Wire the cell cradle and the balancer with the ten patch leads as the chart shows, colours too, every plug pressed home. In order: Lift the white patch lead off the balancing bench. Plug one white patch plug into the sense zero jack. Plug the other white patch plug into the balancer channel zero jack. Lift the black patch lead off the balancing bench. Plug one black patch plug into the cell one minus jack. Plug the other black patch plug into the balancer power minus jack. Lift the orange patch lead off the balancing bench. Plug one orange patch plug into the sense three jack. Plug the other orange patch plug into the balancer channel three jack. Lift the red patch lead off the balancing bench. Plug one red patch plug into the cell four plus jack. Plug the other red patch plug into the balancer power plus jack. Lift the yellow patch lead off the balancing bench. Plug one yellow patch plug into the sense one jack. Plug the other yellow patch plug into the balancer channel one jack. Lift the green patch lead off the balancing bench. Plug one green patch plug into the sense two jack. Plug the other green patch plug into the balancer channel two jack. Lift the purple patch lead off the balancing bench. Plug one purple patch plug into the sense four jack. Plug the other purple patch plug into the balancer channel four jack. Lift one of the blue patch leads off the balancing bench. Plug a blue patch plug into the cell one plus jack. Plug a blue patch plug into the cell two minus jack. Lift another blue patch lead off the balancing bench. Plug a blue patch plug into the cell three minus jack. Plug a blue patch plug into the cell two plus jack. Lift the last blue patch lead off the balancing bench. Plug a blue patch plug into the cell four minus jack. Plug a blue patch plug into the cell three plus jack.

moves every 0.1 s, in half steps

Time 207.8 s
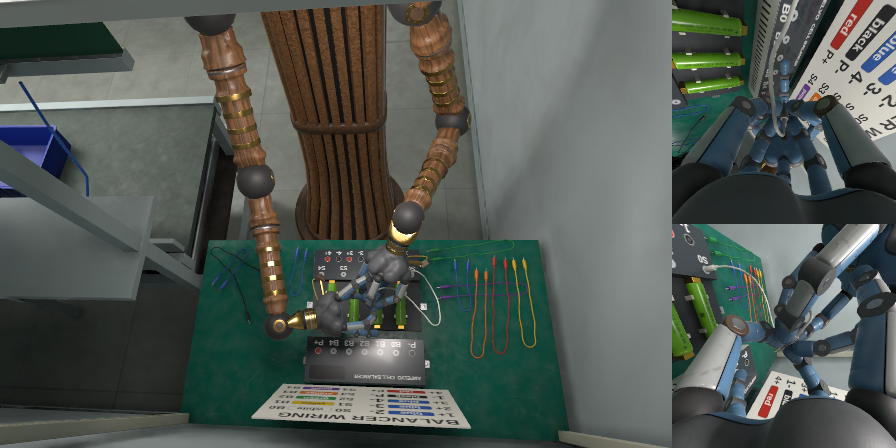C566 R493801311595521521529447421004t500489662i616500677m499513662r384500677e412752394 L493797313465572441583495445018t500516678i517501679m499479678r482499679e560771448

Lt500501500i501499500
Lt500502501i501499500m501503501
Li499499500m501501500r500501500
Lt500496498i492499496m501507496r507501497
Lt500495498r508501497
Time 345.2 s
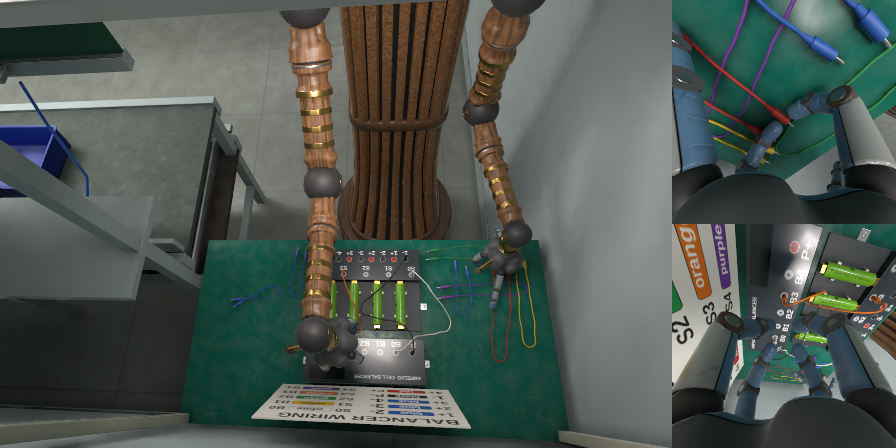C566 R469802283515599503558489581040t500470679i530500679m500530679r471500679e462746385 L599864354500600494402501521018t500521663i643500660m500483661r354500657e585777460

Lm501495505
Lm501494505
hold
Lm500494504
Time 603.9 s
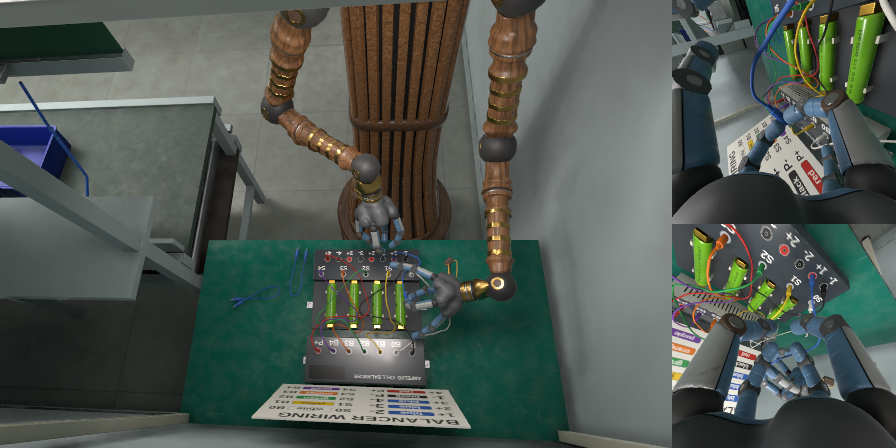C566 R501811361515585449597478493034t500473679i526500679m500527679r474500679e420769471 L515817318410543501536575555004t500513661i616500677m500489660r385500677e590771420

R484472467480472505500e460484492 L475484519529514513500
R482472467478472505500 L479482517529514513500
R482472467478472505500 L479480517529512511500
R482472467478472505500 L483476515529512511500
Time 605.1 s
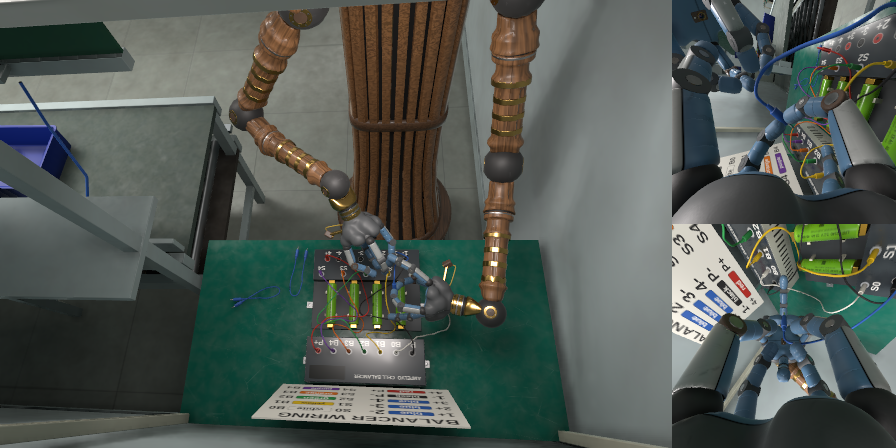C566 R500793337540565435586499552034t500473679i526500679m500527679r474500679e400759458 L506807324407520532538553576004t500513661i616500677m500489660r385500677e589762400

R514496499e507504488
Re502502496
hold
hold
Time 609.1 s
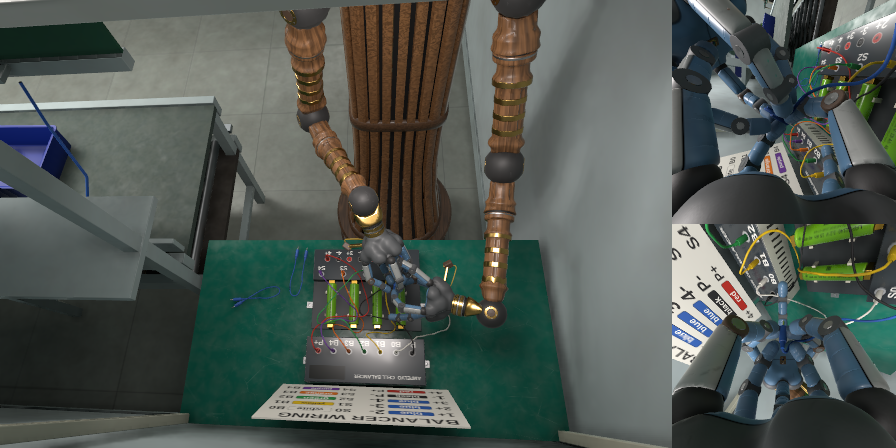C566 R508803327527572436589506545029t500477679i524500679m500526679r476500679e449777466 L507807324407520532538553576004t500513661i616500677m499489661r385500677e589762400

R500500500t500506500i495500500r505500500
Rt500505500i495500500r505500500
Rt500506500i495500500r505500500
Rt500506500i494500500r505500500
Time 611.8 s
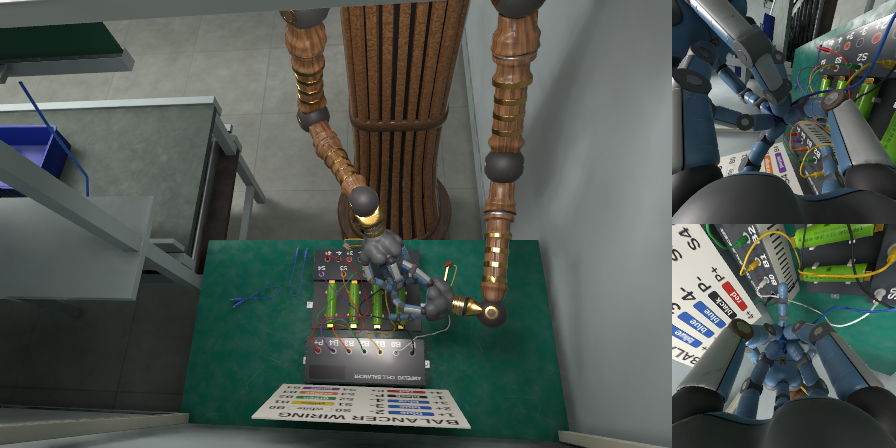C566 R508803327527572436589506545020t500481678i517500679m501520676r480500678e449777465 L507807324407520532538553576004t500512660i616500677m499489660r385500677e589762400

Rt500494501i509501500m499508504
Ri502500500r498500501
Rm500502500
Rt500501500m500499499
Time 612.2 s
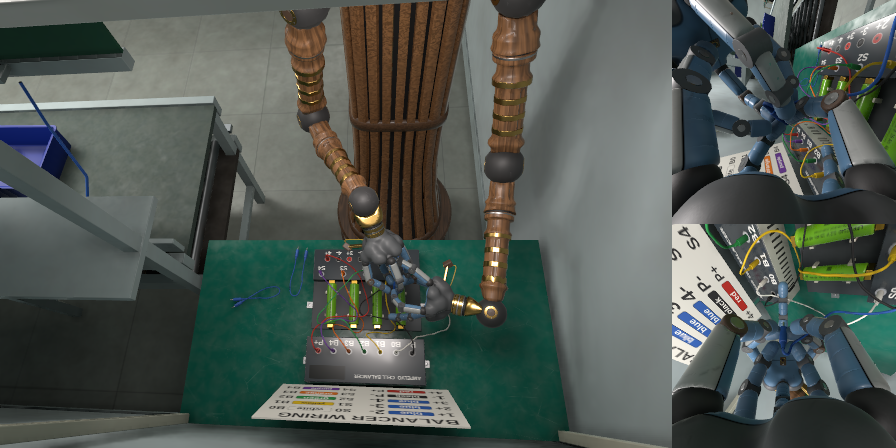C566 R508803327527572436589506545033t500474679i526500679m500527680r475500679e450777465 L507807324407520532538553576004t500512660i616500677m499489660r385500677e589762400

Rm500498499
hold
R504496502
Rt500505500i494500500m500495500r506500500
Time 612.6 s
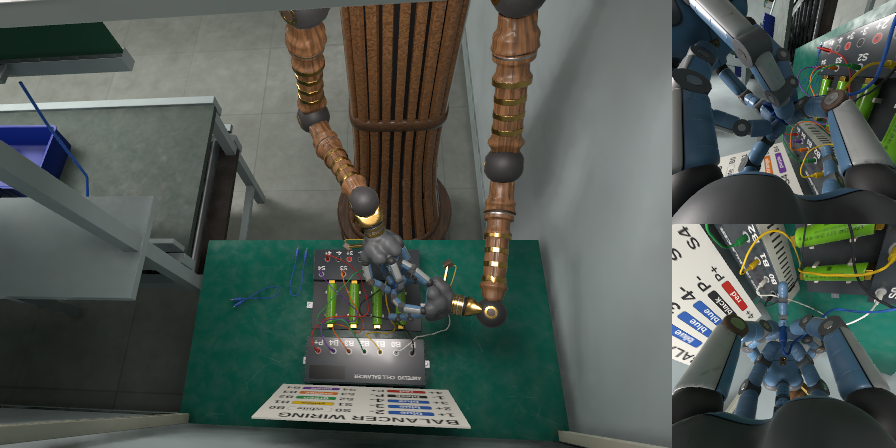C566 R508803327527572436589506545030t500475679i525500679m500525679r475500679e450777465 L507807324407520532538553576004t500512660i616500677m499489660r385500677e589762400

Rm500495500
Rt500505500i494500500m500495500r506500500
Rt500505500i494500499m500494499r507500499
Rt500505500i493500499m500494500r507500499
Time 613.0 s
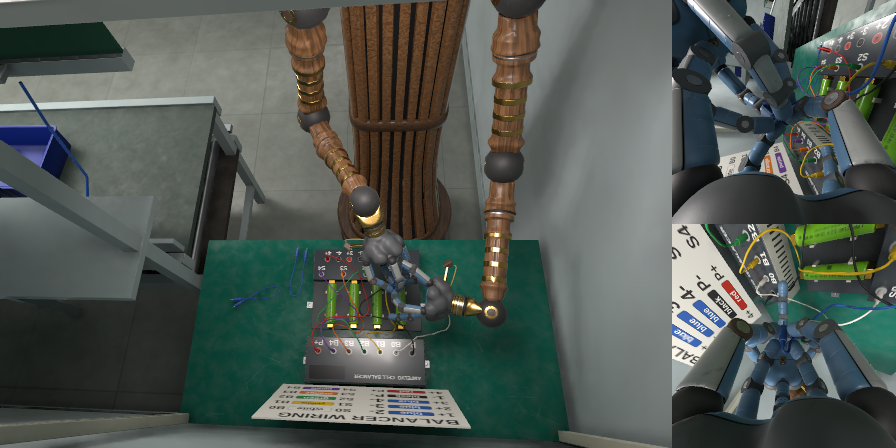C566 R508803327527572436589506545020t500481679i520500680m500520679r482500680e450777465 L507807324407520532538553576004t500512660i616500677m499489660r385500677e589762400

R502498502t500505499i493500499m500494499r506500499
Rt500506499i492500498m500493499r506500499
Rt500501499i491501498m500492499r507500499
Ri491501498r502500499
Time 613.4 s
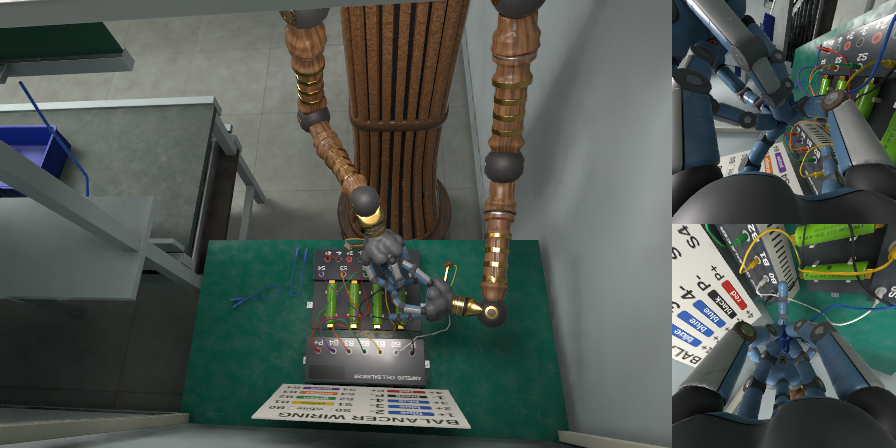C566 R508803327527572436589506545014t500484680i518499681m499517681r485500680e450777465 L507807324407520532538553576004t500512660i616500677m499489660r385500677e589762400

Ri490501498m501491498
Ri489501497m501490497
R500500500i487502498m501489498
Ri486502497m501490499
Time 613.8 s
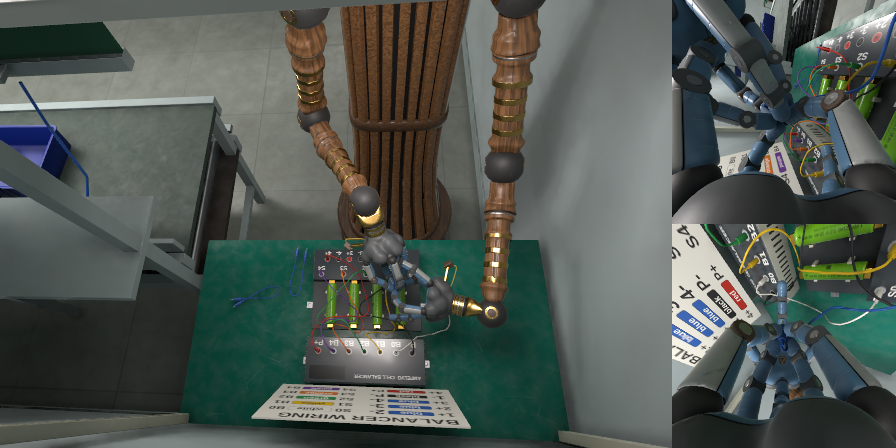C566 R509803327527572437589506545012t500482679i515498683m499514682r484500680e450777465 L507807323407520532538553576004t500512660i616500677m499489661r385500677e589762400

Rt500502499i486502496m501492496r504500498
Rt500507497i483502490m502485491r512500494
Rt500512494i477502485m503479486r518500490
Rt500514492i474502482m503475484r522500487
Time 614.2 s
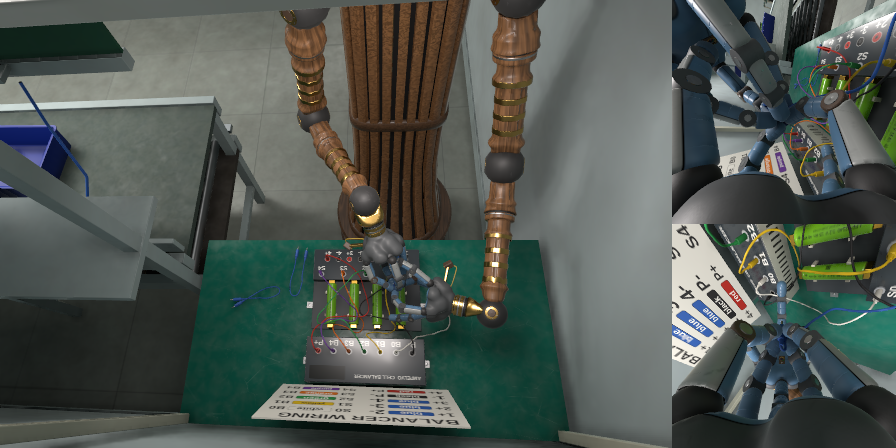C566 R509803327527572437589506545010t500483679i513497684m497513682r485500680e450777465 L507807323407520532538553576004t500512660i616500677m499489661r385500677e589762400

hold
hold
hold
Ri474504484
Rt500516491i470504480m502474483r525500484 Lt500490493i501500500m501515488r499500499
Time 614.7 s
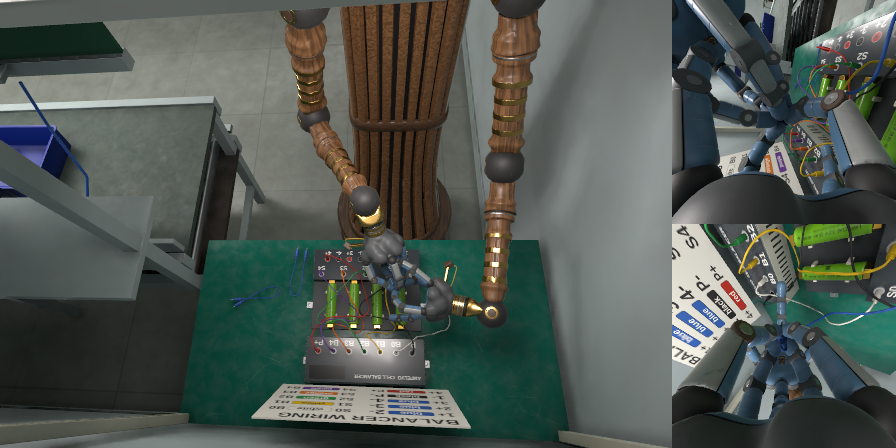C566 R508803327527573437589506545007t500484679i512496682m498510680r485500680e450777465 L507807323407520532538553576004t500512660i616500677m499489661r385500677e589762400

Rt500518490i467504478m502472481r527500483 Lt500496497i510500495m501508493r489500495
Lt500503500i523500486m501498499r479500489
Lt500508502i522500486m501492502r478500486
Rr527499483 Lt500509503m500491503r480500485
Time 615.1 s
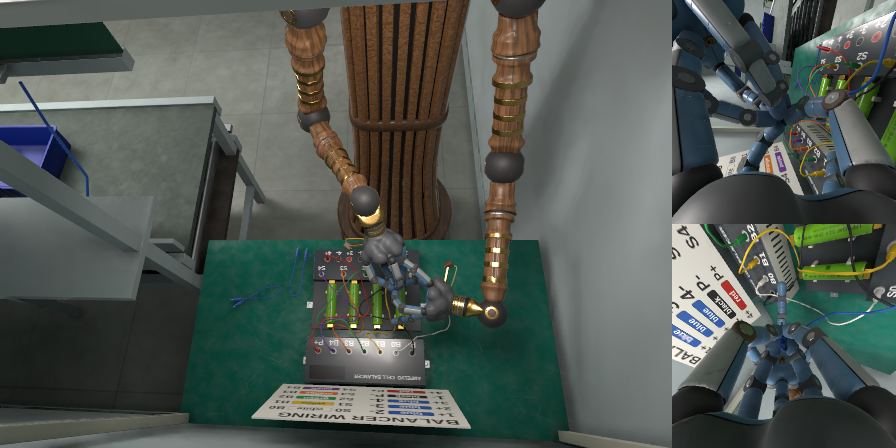C566 R509802327527573437589506545006t500484679i512497682m499510680r486501679e450777465 L507807323407520532538553576008t500514659i628500671m500486660r365500667e589762400

Lt500509504i513500491m500491503
L500496506t500507504i515500489m500493503r490500491
L512494501t500506504i517500487r495500496
L522490497500500502500t500504503i519500485r495500496
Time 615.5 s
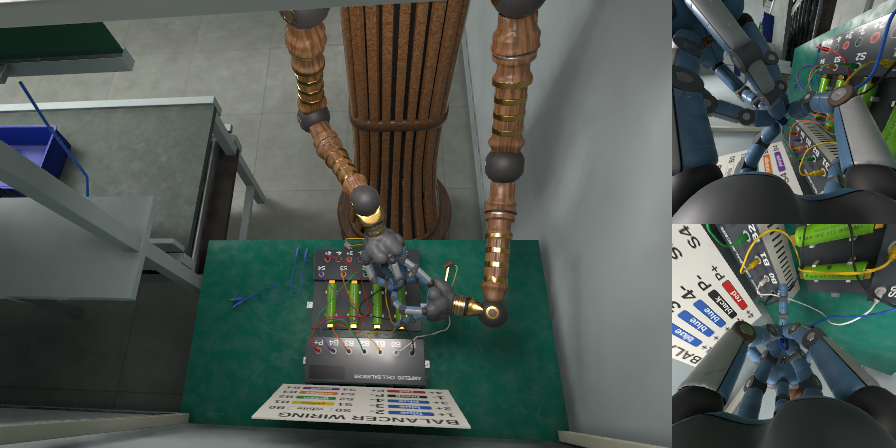C566 R509802327527572436589507545006t500484679i512497682m499510680r487501679e450777465 L508807323407521532538553576025t500522663i630500669m500478663r357500661e589762400

L530486495t500502502i521500483m500499501
L536478492t500499500i521499483m500502499r499500498
L544464488t500496498i519498482m500503499r499500499
Rt500515491i472503482m501476485r522499486 L553454484i505500496r497500497
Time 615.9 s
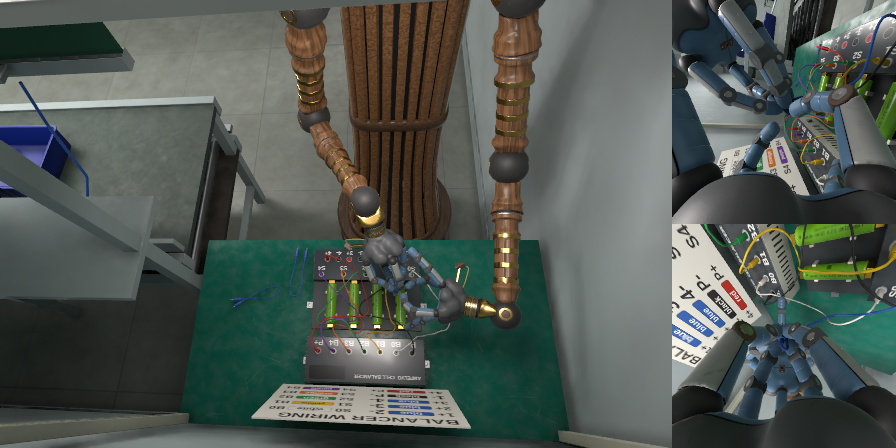C566 R509803327527572436589506545006t500484679i512497682m499510680r487501679e450777465 L516803321407520531537553576025t500523664i653500651m500478663r357500660e592761399

Rt500513492i475503484m501479487r519499488 L565444479i495500505r497500497
R500498506502502500500t500513493 L567442481i493500507r496500496
R499500512506508498500 L555452485i495500505
R497504520510516496500 L538466490i497500503
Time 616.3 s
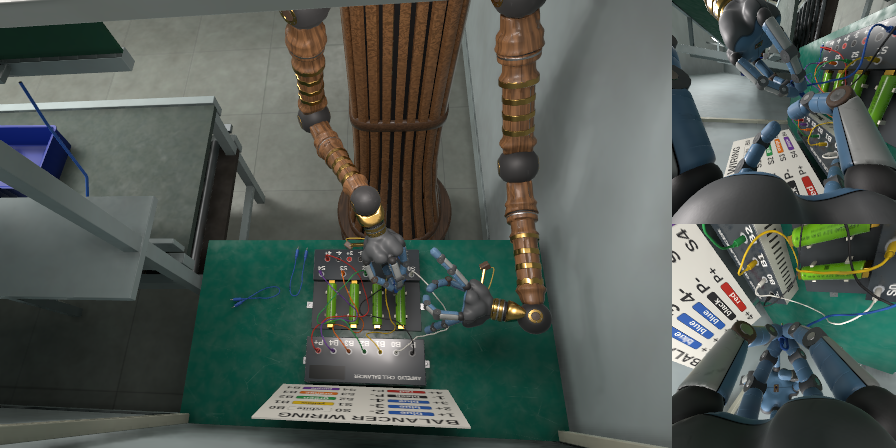C566 R509803328526573437590505543006t500484679i512497682m499510680r487501679e450777465 L530791316407520531537553576021t500521663i648500656m500480663r357500660e597759397

R495506530514524495500 L516482495
R494508536518528495500t500514491i473503483m501477485r521499487
R492510536520530495500t500516490i470503480m501474483r524499485 L498498504
R494510536520530495500t500518489i468503478m501472481r526499483
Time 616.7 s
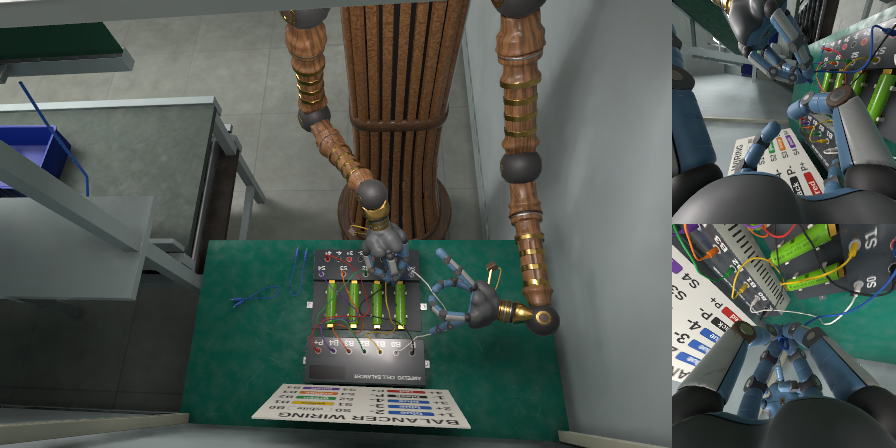C566 R507805335517580442597497523006t500484679i512497682m499510680r487501679e450777466 L532789315407520532537553576021t500520663i646500657m500480663r357500660e598759396

R494508536520530495500i467503478
R494508538522532495500
R494510536522532493500
R494510536522530493500
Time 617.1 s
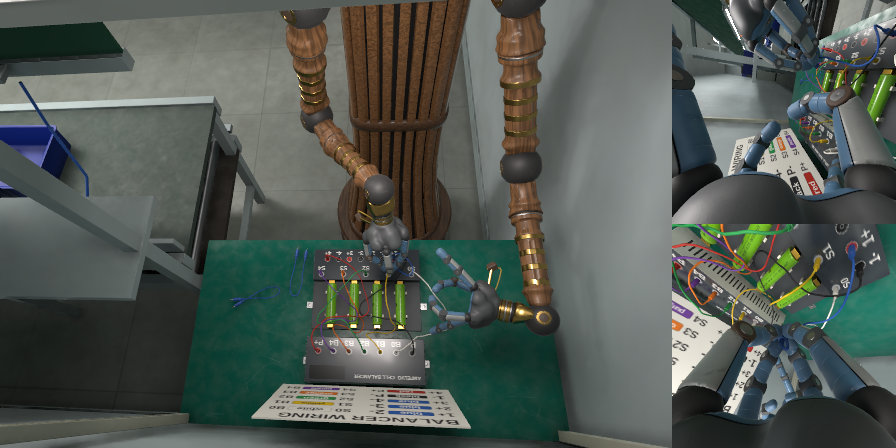C566 R506808343508587452599490498006t500484679i512497682m499510680r487501679e452777465 L532789315407520532537553576021t500520663i646500657m500480663r357500660e598759396

R492510536522530495500
R492510538522530495500
R494510538522530495500
R494510536522530495500
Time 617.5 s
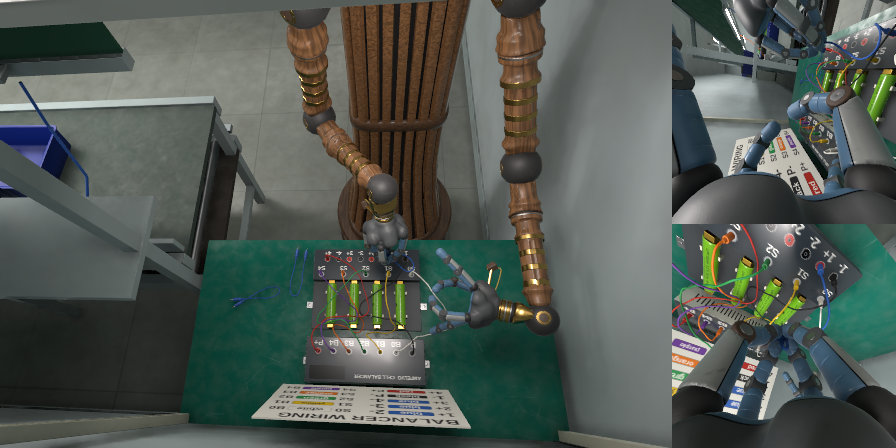C566 R504810352503594465596487473006t500484679i512497682m499510680r487501679e455777463 L532789315407520532537553576021t500520663i646500657m500480663r357500660e598759396

R492510536522530493500
R492512536522530493500
R492518536520530495500
R492532534520528495500
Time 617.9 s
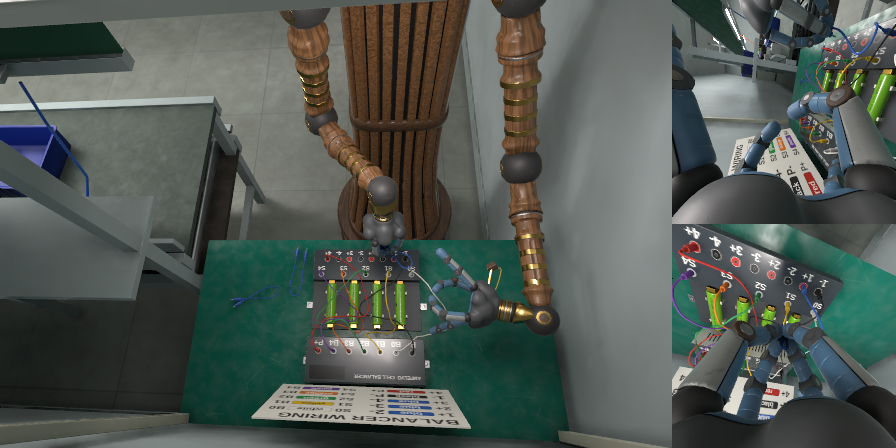C566 R502814360501598480586489450006t500484679i512497682m499510680r487501679e456777463 L532789315407520532537553576021t500520663i646500657m500480663r357500660e598759396

R493556524516522495500
R495574516510512498500
R496580510504506500500
R498576504
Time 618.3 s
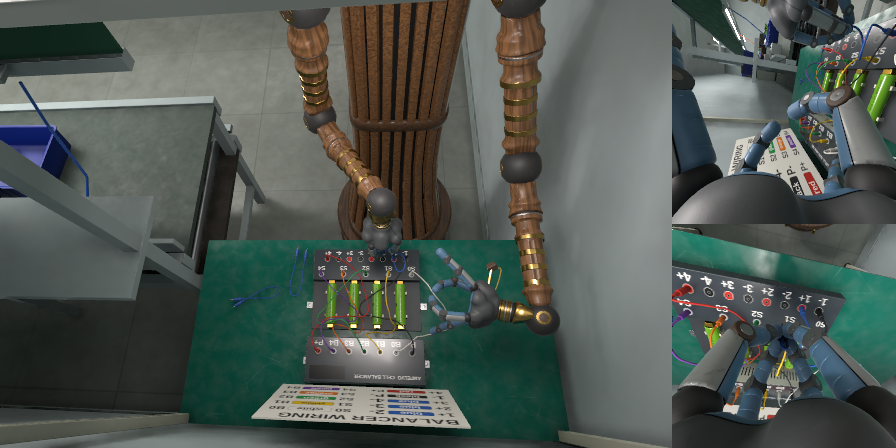C566 R501829364501599488579492439006t500484679i512497682m499510680r487501679e455777465 L532789315407520532537553576021t500520663i646500657m500480663r357500660e598759396

R498566502
R500550502
R500524502
hold
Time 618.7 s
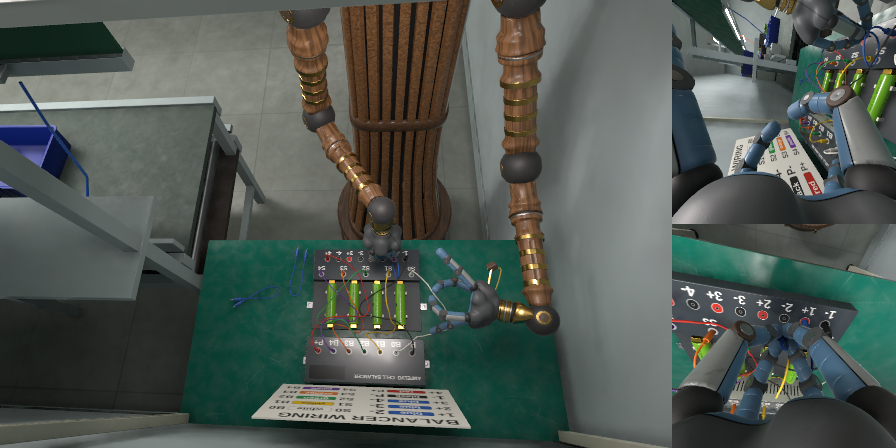C566 R502841364501599488579492439006t500484679i512497682m499510680r487501679e454777466 L532789315407520532537553576021t500520663i646500657m500480663r357500660e598759396

R498498502t500515492i472503483m501476485r522499487
Rt500513493i475503485m501479487r519499489
R500502502498500498500
R502510502494500496500
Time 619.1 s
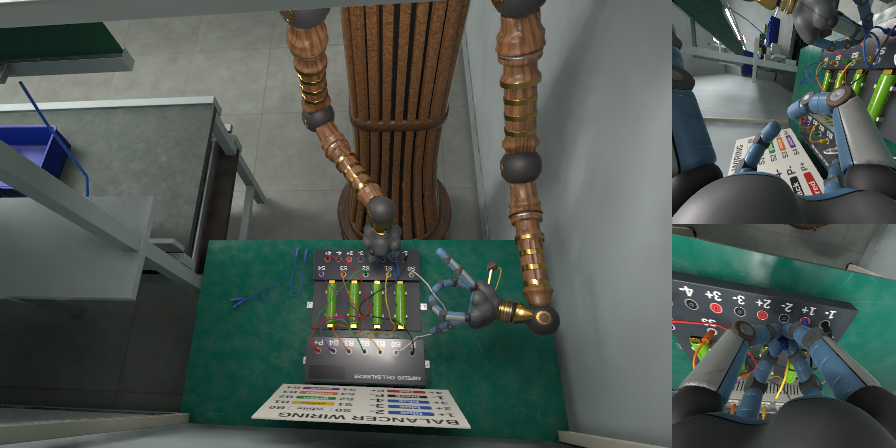C566 R502841364502599486579490439006t500484679i512497682m499510680r487501679e453777466 L532789315407520532537553576021t500520663i646500657m500480663r357500660e598759396

R504516500492500496500
hold
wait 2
R500500502
hold
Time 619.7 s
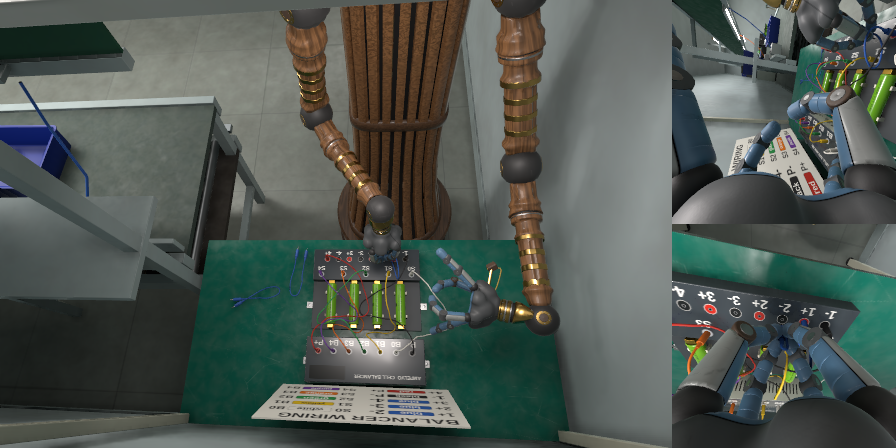C566 R502843363503599484579488440006t500484679i512497682m499510680r487501679e452777468 L532789315407520532537553576021t500520663i646500657m500480663r357500660e598759396

R500502502
hold
hold
R498500500504500500500
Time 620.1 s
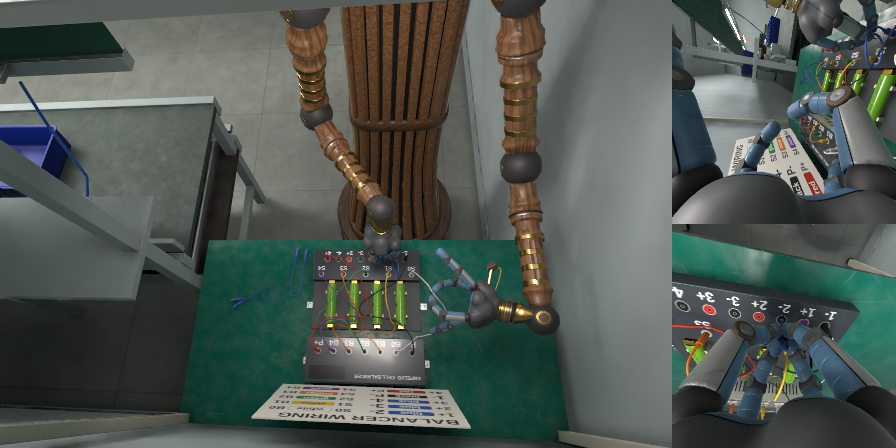C566 R502843363503599484579488440006t500484679i512497682m499510680r487501679e452777468 L532789315407520532537553576021t500520663i646500657m500480663r357500660e598759396

R498504498510500500500
R498506498
R498506502504500502500
R500506504
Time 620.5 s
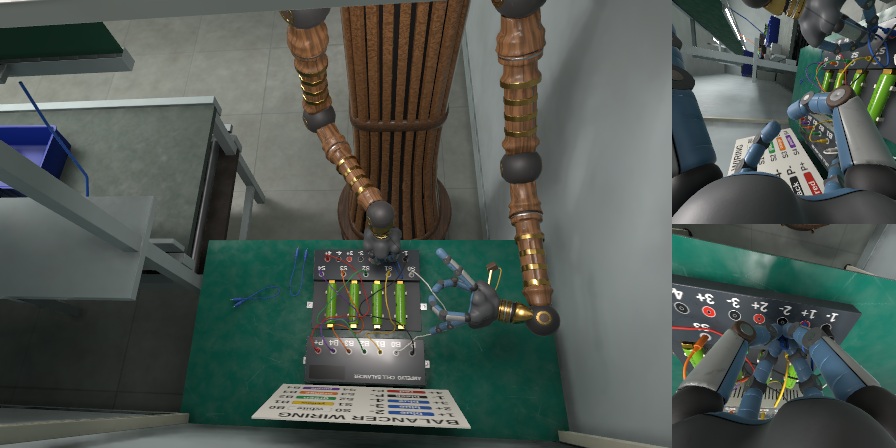C566 R502845363502599489579491439006t500484679i512497682m499510680r487501679e454777465 L532789315407520532537553576021t500520663i646500657m500480663r357500660e598759396

R500506502
R498508502
R498508500t500514492i473503484m501478486r521499488
Rt500515491i471503481m501475484r523499486
